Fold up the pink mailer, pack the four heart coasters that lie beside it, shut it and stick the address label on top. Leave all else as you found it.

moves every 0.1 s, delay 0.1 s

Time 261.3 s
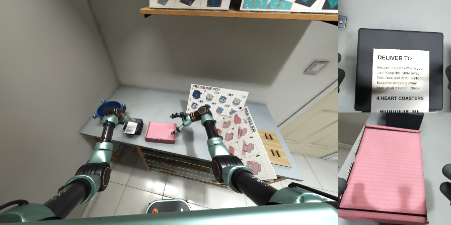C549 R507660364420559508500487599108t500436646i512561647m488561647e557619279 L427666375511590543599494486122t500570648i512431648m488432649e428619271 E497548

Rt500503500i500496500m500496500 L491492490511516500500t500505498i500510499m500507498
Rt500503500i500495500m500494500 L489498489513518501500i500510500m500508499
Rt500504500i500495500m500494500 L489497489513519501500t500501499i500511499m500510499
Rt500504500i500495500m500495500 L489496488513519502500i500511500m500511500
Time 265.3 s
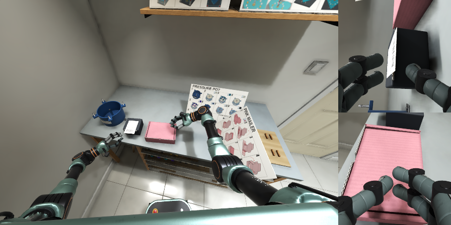C549 R507660364420559508500487599000t500491646i512505647m488504647e558619280 L417674347571511569499599486025t500522645i512479647m488480646e405621249 E497548

Rt500505498i500495498m500496498 L523502517t500497499i500503499m500502499
Rt500515492i500487494m500488494 L523501517500501500500t500499500i500501500m500501500
Rt500521487i500483491m500483491 L520501516t500499500i500501500m500501500
Rt500516491i500487494m500487494 L516500513t500495498i500504499m500504499
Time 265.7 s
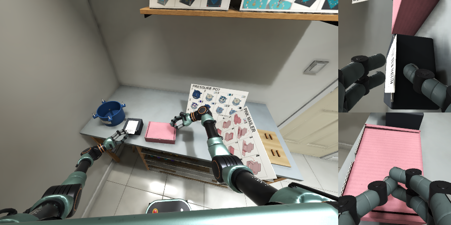C549 R507660364420559508500487599000t500496644i512501646m488502645e558618280 L424675353572511568498599486020t500519645i512482646m488482646e409621254 E497548

Rt500508496i500493497m500493497 L509500506t500501500i500499500m500499500
Rt500501499i500499499m500499499 Lt500497499i500503499m500502499
Rt500498500i500501500m500501500 L501499499t500502501i500499501m500498501
Ri500501500 Lt500498500i500502500m500502500
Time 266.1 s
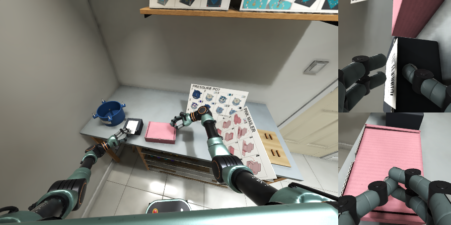C549 R507660364420559508500487599000t500494644i512502646m488502646e558619280 L428675356573511568498599486017t500517644i512483646m488483646e412620259 E497548

Lt500498501i500503501m500503501
Lt500497501i500504501
Lt500497500i500505500m500504500
Lt500496500i500506500m500505500
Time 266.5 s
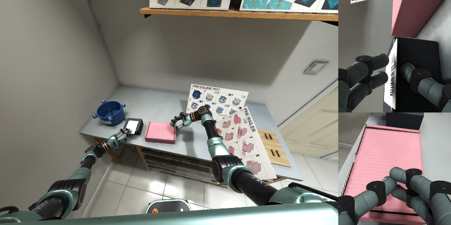C549 R507660364420559508500487599000t500494644i512503646m488502646e558619280 L428675356572511568498599486011t500514645i512487647m488486646e412620259 E497548

Lt500495500i500506499m500505500
Li500506500m500504500
Rt500501500 Lt500496500i500505500m500505500
Ri500499500 Lt500495500i500504500m500505500
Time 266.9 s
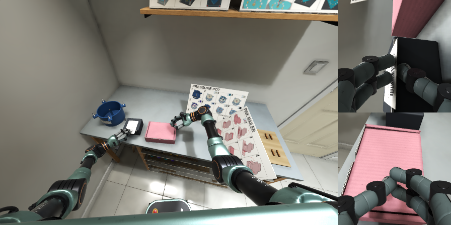C549 R507660364420559508500487599000t500494644i512503646m488502646e558619280 L428675356573511568498599486001t500510645i512493647m488491647e412620259 E497548

Lt500499500i500501500m500501500
Lt500497498i500504498m500503498
Rt500501500m500499500 Lt500493496i500507497m500506497
Lt500491495i500508496m500508496
hold
Lt500491496i500508496m500508497
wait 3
L499489498
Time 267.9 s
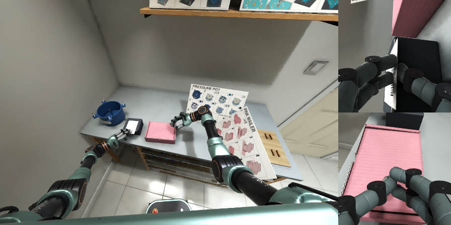C549 R507660364420559508500487599000t500494645i512503646m488503646e558619280 L428675357572511568498599486000t500507645i512495646m488493646e412620259 E497548

L498478498
L496468495
L493464492
L493464490
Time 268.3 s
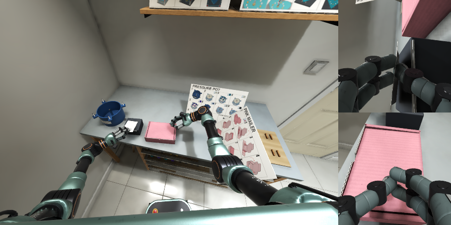C549 R507660364420559508500487599000t500494645i512503646m488503646e558619280 L426666355572512568498599485000t500507645i512495646m488494646e409622251 E497548

L494468492
L497480495
hold
L501498499
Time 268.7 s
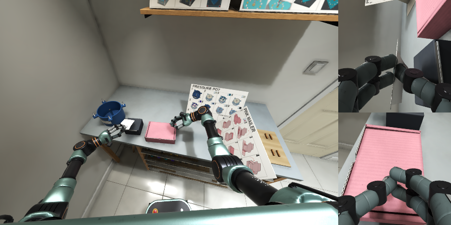C549 R507660364420559508500487599000t500494645i512503646m488503646e558618280 L424656353572512568498599485000t500507645i512495646m488494646e403622242 E497548

hold
L503498499501501500500
R500499500 L513497500
R499499501500501499500 L526495501502501499500
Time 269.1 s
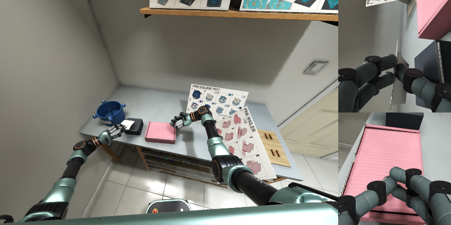C549 R507660364420559508500487599000t500494645i512503646m488503646e558618280 L425656353573511567498599486000t500507645i512495646m488494646e404622242 E497548

R498499503 L538496501501502498500
R498499503500501499500 L546498501501502498500
R498499504 L550500500500501498500
R498499503500501499500 L550502499
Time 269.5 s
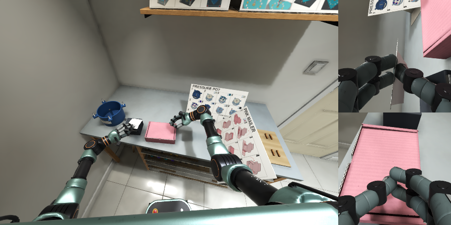C549 R506660366421560509501487599000t500494645i512503646m488503646e557618281 L441655354575508566500599488000t500507645i512495646m488494646e411625241 E497548

R497498504500501498500 L550503498499500499500
R497498504501501498500 L548503498
R496499504501501498500 L549503498499500499500
R497500503 L549502498499499499500
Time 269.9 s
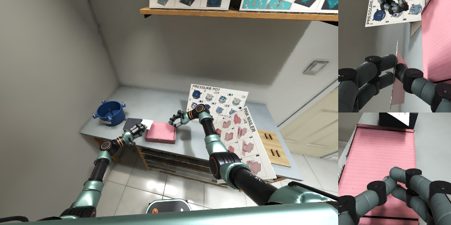C549 R504660368422562510502486599000t500494645i512503646m488503646e555617282 L461656354575508566502599487000t500507645i512495646m488494646e424630239 E497548

R497499504500501499500 L549503497499499499500
R498498504500501499500 L548503497498498500500
R497498503500501499500 L542505497497498500500
R498499502500501499500 L533506496497498501500
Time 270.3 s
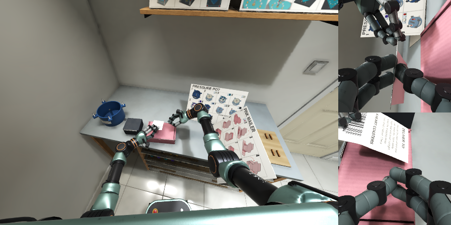C549 R503660370423563511503486599000t500494645i512503646m488503646e554615284 L481658353573509568503599484000t500507645i512495646m488493646e440632237 E497548

R498499500 L519505497
R499499499500500499500
hold
R500499499
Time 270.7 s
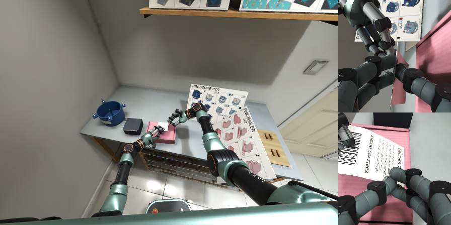C549 R502660370424564511503487599000t500494645i512503646m488503646e553615284 L487660353572511569502598482000t500507645i512495646m488493646e447632236 E497548

hold
hold
L500498499
L499498499
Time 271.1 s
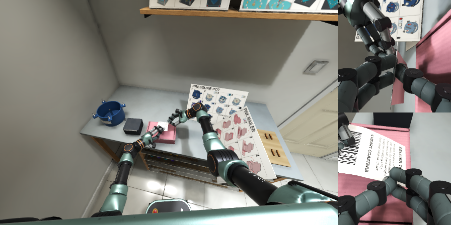C549 R502660370424564511503487599000t500494645i512503646m488503646e553615284 L487660353572511568502598482000t500507645i512495646m488493646e447632236 E497548

hold
hold
hold
R493502499 L500505499496500500500
R486506499 L501511499493500500500
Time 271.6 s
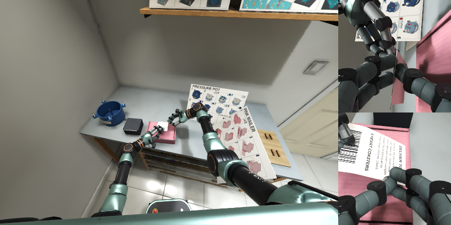C549 R502660370424564511503487599000t500494645i512503646m488503646e553615284 L487660353572511568502598482000t500507645i512495646m488493646e447632236 E497548

R480509500 L501515499490500501500
R477510500500499500500 L501517499489500502500
R479509500 L501516499489500502500
R483509499 L501514499491500501500
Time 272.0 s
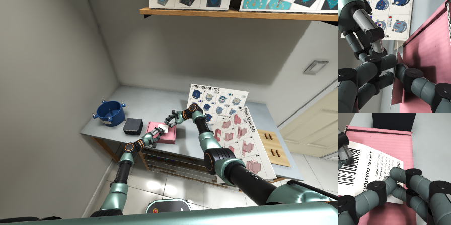C549 R494665371424564510502487599000t500494645i512503646m488503646e548612287 L487667353572522566501595468000t500507645i512495646m488493646e447631238 E497548

R490512499 L501507499
R496516499 L501502499
R500516499
R501514499
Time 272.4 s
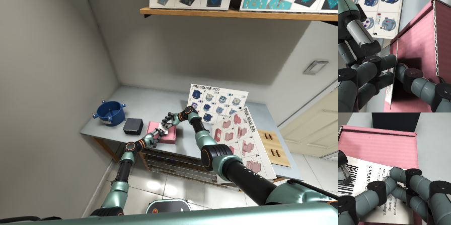C549 R490671371424564510502487599000t500494645i512503646m488503646e547610290 L488670353572526565500593462000t500507645i512495646m488493646e448631238 E497548

R501512499
R501514498500500500500 L500499499
R502514496
hold
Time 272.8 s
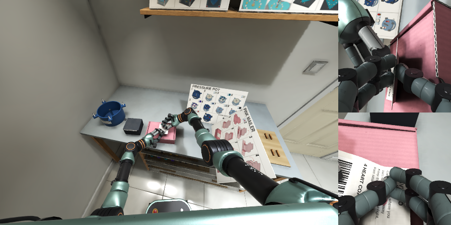C549 R490673372423563511502486599000t500494645i512502646m488500644e547607293 L488670353572526565500593463000t500508645i512495646m488494646e447631240 E497548

R502513495
hold
hold
Rt500501499m500503502
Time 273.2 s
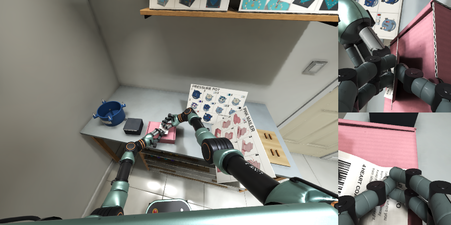C549 R490673373423563511503485599000t500493645i512502646m488499643e547606294 L488670354572526565500593463000t500508645i512495646m488494646e447631240 E497548

hold
Rm500503503 L500501502
Rm500503503
hold
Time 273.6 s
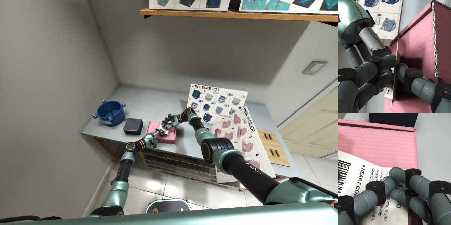C549 R490673373423563511503485599000t500493644i512502646m488500643e547606295 L488670354572526565500593463000t500507645i512495646m488494646e447631241 E497548

Rt500501500m500503503
L500500502
Rm500504503 Lt500493497i500506498m500505498
Rt500500499 Lt500498499i500502499m500502499
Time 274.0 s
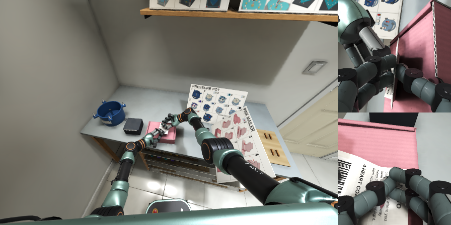C549 R490673373423563511503485599000t500493644i512502646m488500643e547606295 L488670354572526565500593463000t500507645i512495646m488494646e447631241 E497548

L500499502t500501500i500499500m500499500
Lt500502500i500498500m500498500
L500499501t500503500i500496500m500497500
L500499501t500504500i500495500m500496500
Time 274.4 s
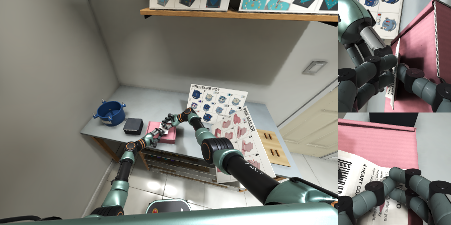C549 R490673373423563511503485599000t500492644i512502646m488500642e547606294 L488670354572526565500593463000t500509645i512494646m488492646e447631241 E497548

L500498500t500509500i500491500m500493500
Lt500510500m500493500
L500499500t500509500
L500499500t500506501i500497501
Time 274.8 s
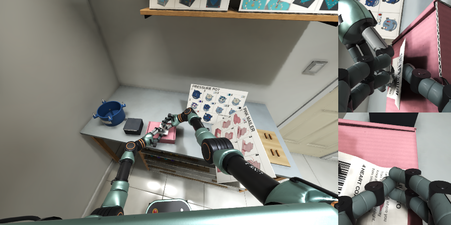C549 R490673373423563511503485599000t500492644i512502646m488500642e547606294 L488669354572526565500593463013t500517645i512486646m488486646e447631240 E497548

L500499498
Rm500505504 L499499497
L499498496t500500501
L499498496t500498500
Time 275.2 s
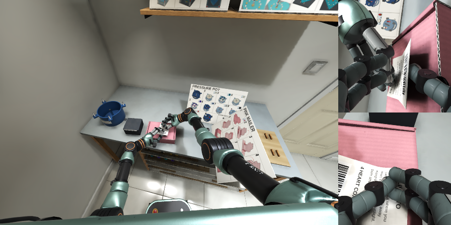C549 R490673373423563511503485599000t500492644i512502646m488499642e547606294 L487669353572526565500593463022t500523646i512484647m488483646e447631239 E497548

Rt500500501 L499498495t500496499
Rt500500501m500506504 L499498494t500495498
Rt500501500 L498498493t500495498
Rt500500499 L498498492t500494498
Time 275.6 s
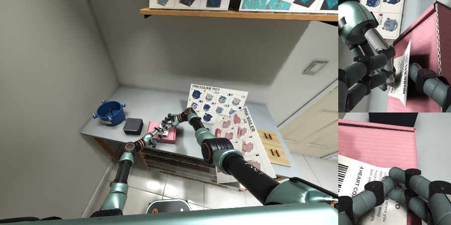C549 R490673373423563511502486599000t500492644i512502646m488498642e547606293 L487668352571526565500593463023t500523647i512484647m488483646e447632237 E497548

L497498492t500493498
L498498493t500493498
Rt500501500 L498498493t500493497
Rm500509506 L497498492t500493497
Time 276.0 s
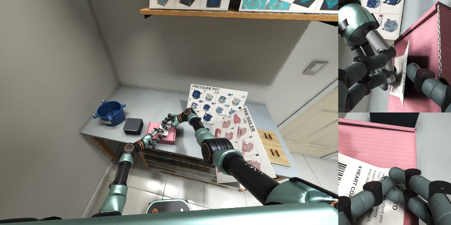C549 R490673372423563511502486599000t500490644i512502646m488497640e547606294 L486667351571526565500593463021t500521647i512484647m488483646e447632236 E497548

L496497491t500492497
L497498493
hold
hold
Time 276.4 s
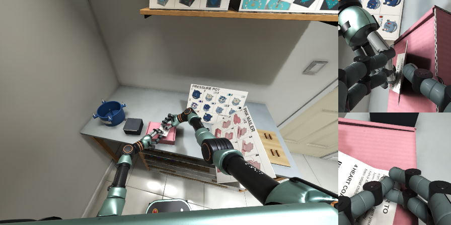C549 R490673373423563511502486599000t500490644i512502646m488497640e547606294 L486667349572526565500593463017t500517645i512484647m488483646e447632234 E497548

Lt500496498
hold
Lt500497498
L499499498t500498498
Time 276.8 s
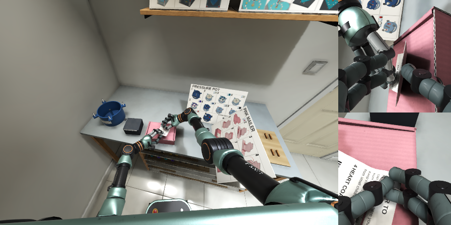C549 R490673373423563511502486599000t500490644i512502646m488497640e547606294 L486667349572526565500593463015t500516645i512484647m488483646e446632234 E497548

L498498497t500499499
L498498496
Rm500510506 L498499495
L498499494
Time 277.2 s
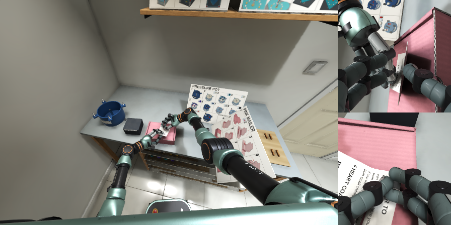C549 R490673373423563511502486599000t500490644i512502646m488496640e547606294 L485666348572526565500593463018t500519645i512484647m488483646e446632233 E497548

Rt500501500 L498498494
Lt500498500
Lt500501501
Lt500502501
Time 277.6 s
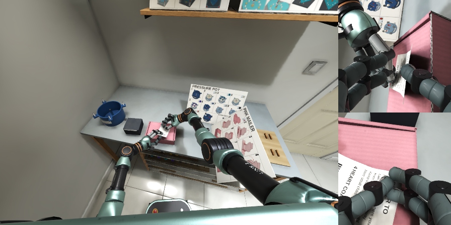C549 R490673373423563511502486599000t500491644i512502646m488498640e547606295 L485666346572526565500593463015t500516644i512484647m488483646e446632232 E497548

hold
hold
hold
L498501498496503501500
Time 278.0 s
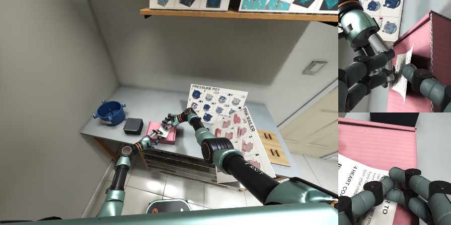C549 R490673373423563511502486599000t500490644i512502646m488497640e547606294 L485666346572526565500593463017t500517645i512484647m488483646e446632232 E497548

L497503495493506501500
L498505498492508501500
L500508502492509501500
L501509505491509501500
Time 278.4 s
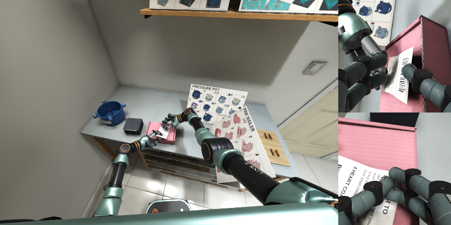C549 R490673373423563511502486599000t500490644i512502646m488497640e547606295 L484668345577533554495589454017t500517645i512484647m488483646e443632236 E497548

L501509506491509502500
L502505508
L503501510
L504499511500501500500
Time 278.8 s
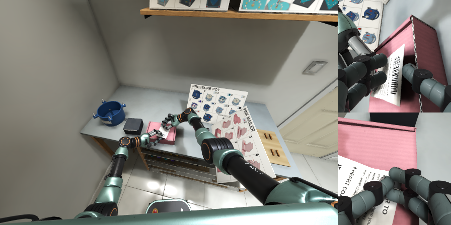C549 R490673373423563511502486599000t500490645i512502646m488497640e547606294 L485670348581538545489584448017t500517645i512484647m488483646e442631244 E497548

L503499511
L502499508
hold
hold
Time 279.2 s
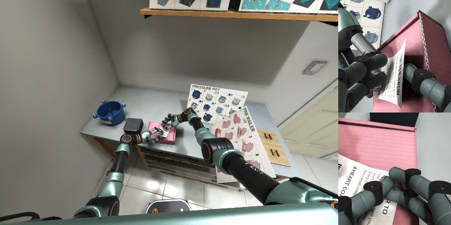C549 R490673373423563511502486599000t500490645i512502646m488497640e547606294 L486670351581538544489585448017t500517645i512484647m488483646e442630247 E497548

Lt500497500i500505499m500504500
Lt500496500i500506499
Lm500504500
Lt500496500i500504500m500505500
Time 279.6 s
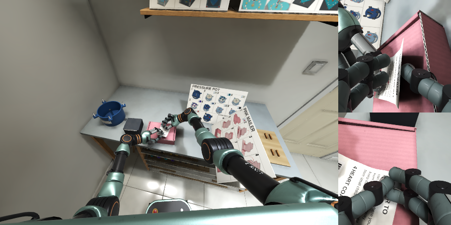C549 R490673373423563511502486599000t500490645i512502646m488497640e547606294 L486670351581538544489585448009t500514645i512488646m488487646e442630247 E497548

Lt500496500i500504500
Lt500496500i500504500m500505500
Lt500496500i500504500m500505500
Lt500496500i500504500m500505500
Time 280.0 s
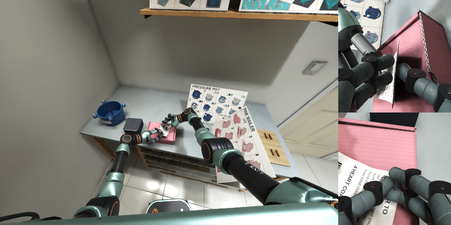C549 R490673373423563511502486599000t500490645i512502646m488497640e547606294 L486670351581538544489585448000t500509645i512493646m488492647e442630247 E497548

Lt500496500
Lt500498499i500502499m500502499
Lt500494497i500505497m500505497
Lt500491495i500508496m500508496
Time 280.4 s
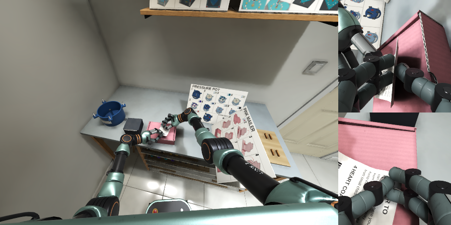C549 R490673373423563511502486599000t500490645i512502646m488497640e547606294 L486670351581538544489585448000t500509646i512493647m488493647e442630247 E497548

Lt500490495
hold
hold
R502501496
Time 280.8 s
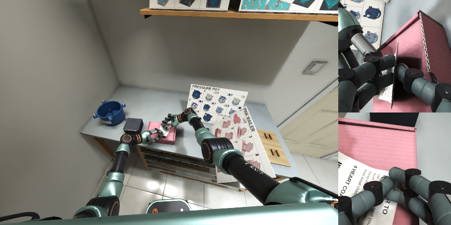C549 R490673373423563511502486599000t500490645i512502646m488497640e547606294 L486670351581538544489585448000t500508645i512494646m488494646e442630247 E497548

R503491496
R503480498500502499500 L500500500
R503474500500503500500t500505497i500496498m500499500
R502481498t500517490i500487493m500487494 L500494497
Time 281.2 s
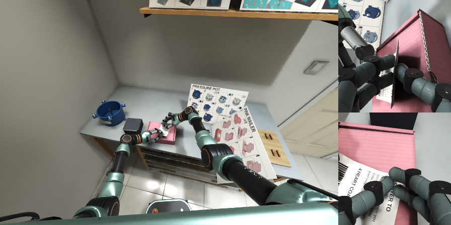C549 R491668371425565512504487599000t500491644i512502646m488505646e547610288 L486670350581538544489584447000t500507645i512494646m488494646e442630245 E497548

Rt500526482i500479487m500478487 L500490498500499500500
Rt500519487i500483490m500484491 L502492503500495500500
Rt500511493i500490494m500491495 L503495508500491500500
Rt500504498i500496498m500496499 L504500509500489500500
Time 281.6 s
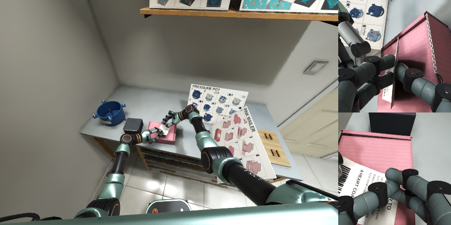C549 R491665371424564512505487599000t500497640i512498644m488500643e547612287 L486667351579538548491584447000t500507645i512494646m488494646e443631245 E497548

Rt500498501i500501500m500501501 L503503508500489500500
Rt500493503i500504502m500505503 L502506505500493500500
Ri500504502 L501507501
R500499499 L500505499
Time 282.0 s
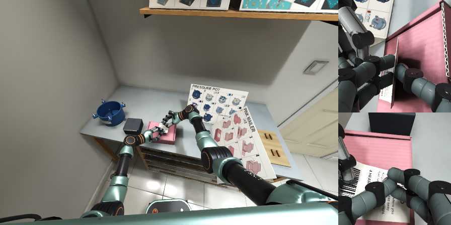C549 R491665371424564512505487599000t500493642i512501645m488503645e547612287 L487669354573538557498584446000t500507645i512494646m488494646e447631242 E497548

Rm500501500
Rt500511494i500492495m500491495
Rt500523487i500482490m500481490
Rt500527482i500479487m500478487
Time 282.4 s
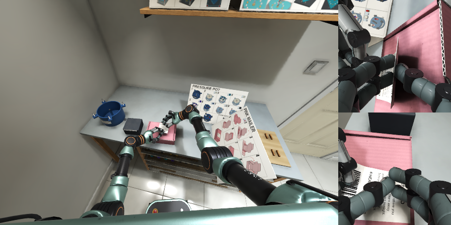C549 R491665371424564512505487599000t500494642i512501645m488501644e547612287 L487670354573538557498584446000t500507645i512494646m488494646e447631243 E497548

Rt500519488i500485491m500485491
Rt500510494i500491495m500492495
Rt500504498i500496498m500497498 L500499498
Rt500498501i500501501m500501501
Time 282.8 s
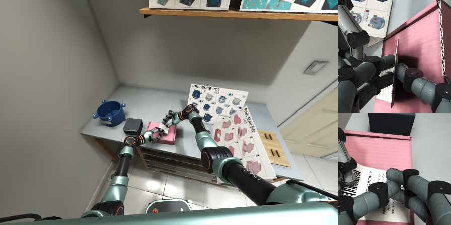C549 R491665371424564512505487599000t500497640i512499644m488500644e547612286 L487670354573538557498584446000t500507645i512494646m488494646e447631242 E497548

Rt500493503i500505502m500505502
Rt500493503i500504502m500505502
hold
R499504498501501500500m500502501
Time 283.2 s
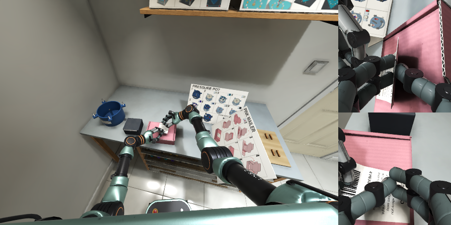C549 R491665371424564512505487599000t500492642i512503646m488504646e547612286 L487670354573538557498584446000t500507645i512494646m488494646e447631242 E497548

R496513497t500511495i500492496m500491496
R495519497t500495502i500502501m500501501
R497517498500501500500t500495503
R499514499t500496503
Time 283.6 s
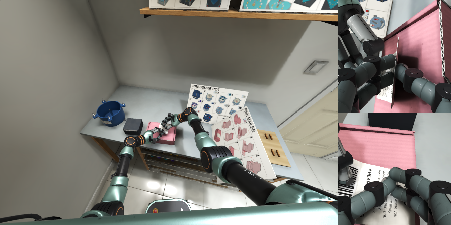C549 R490672371424564513506486599000t500489644i512504647m488504646e546611287 L487670354573538557498584446000t500507645i512494646m488494646e447631242 E497548

R500513499
R501514497t500502500
Rt500503500i500500499m500503503
R502513495t500503500
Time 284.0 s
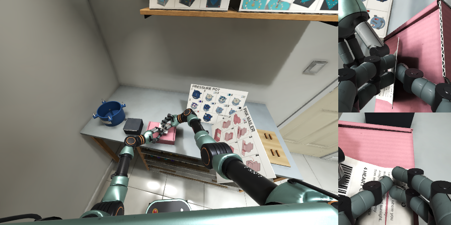C549 R489673373424563515507485599000t500489645i512505647m488500643e546610290 L487670355573538557498584447000t500507645i512495646m488494646e447631244 E497548

Rt500504500i500499500
Rt500505497i500495498m500502502
Rt500517490i500486493m500493497
Rt500513493i500490495m500496499
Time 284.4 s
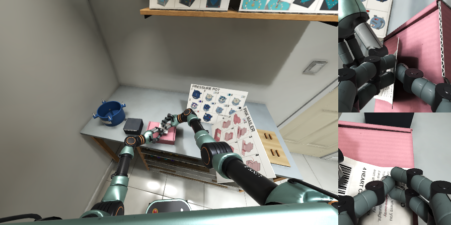C549 R489673373424563515507485599000t500493644i512501645m488500643e546609291 L487670355573538557498584446000t500507645i512495646m488494646e447631244 E497548

Rt500504498i500497499m500501502 Lt500495498i500503499m500504498
Rt500499500i500502501m500504503 L500498500t500501500i500501500m500500501
Rt500499500m500504504 Lt500502500i500498500m500498500
L500498499t500503500i500497500m500497500
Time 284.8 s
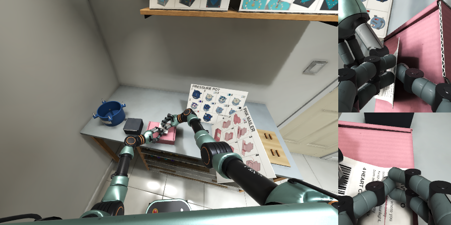C549 R489673373424563515507485599000t500492644i512502645m488500642e546609291 L487670355573538557498584446000t500509645i512494646m488493647e447631244 E497548

L500498499t500503500i500495500m500496500
L500498499t500507500i500492500m500492500
Ri500499500 L500497500t500508500i500492501m500493500
Lt500508500
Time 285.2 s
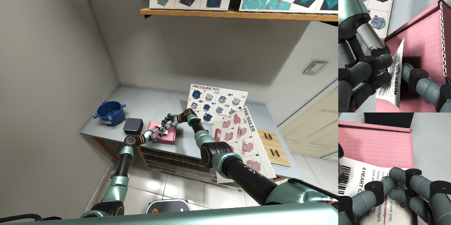C549 R489673373424563515507485599000t500492644i512502645m488499642e546609291 L487669355573538557498584446010t500515646i512488646m488488647e447631243 E497548

L500497498m500497500
L500498497
L500498495t500501499i500499500
L500498494t500500499
